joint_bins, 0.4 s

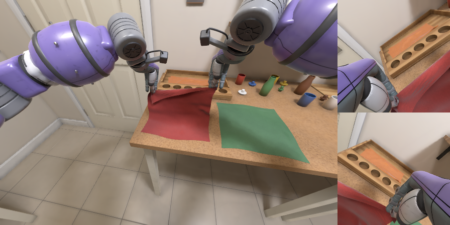R joints 138 36 -84 102 -113 86 -113, 601 -91 154, 0 0 -100, 100 -3 0, 0, tips 14 51 120, 23 52 124, 4 56 126, -12 49 122. L joints 124 42 -74 105 60 -85 59, 606 127 113, 0 0 -100, -100 3 0, 0, tips 15 -47 121, 17 -57 126, 4 -55 124, -12 -51 122. Torso joints 253. Base. Head 8 42. Camera 213 12 362, 74 10 -67, 14 -99 0

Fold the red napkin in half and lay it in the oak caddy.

114 119 121 103 115 109 118 0 128 128 128 128 128 128 128 128 128 128 128 128 117 119 124 105 117 145 119 0 128 128 128 128 128 128 128 128 128 128 128 128 128 128 128 128 128 128
